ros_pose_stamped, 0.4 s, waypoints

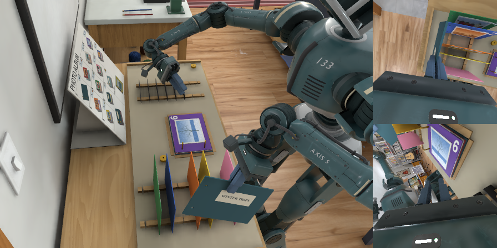R 433 -253 112, -41 81 -41, 18 -37 -91, 20. L 447 283 235, 39 9 -92, -9 -99 -14, 3. Base. Camera 698 691 884, -21 -69 -70, -97 25 5
right_pose: {position: {x: 0.4330, y: -0.2533, z: 0.1122}, orientation: {x: -0.818, y: -0.193, z: 0.128, w: 0.527}}
right_gripper: {position: 0.0201}
left_pose: {position: {x: 0.4467, y: 0.2827, z: 0.2352}, orientation: {x: -0.978, y: 0.057, z: -0.194, w: 0.058}}
left_gripper: {position: 0.0034}
base: {forward: 0.0000, left: 0.0000, turn_left: 0.000}

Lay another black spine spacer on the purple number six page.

right_pose: {position: {x: 0.4185, y: -0.2932, z: 0.1014}, orientation: {x: -0.842, y: -0.382, z: 0.092, w: 0.370}}
right_gripper: {position: 0.0176}
left_pose: {position: {x: 0.4468, y: 0.2827, z: 0.2354}, orientation: {x: -0.978, y: 0.057, z: -0.194, w: 0.058}}
left_gripper: {position: 0.0005}
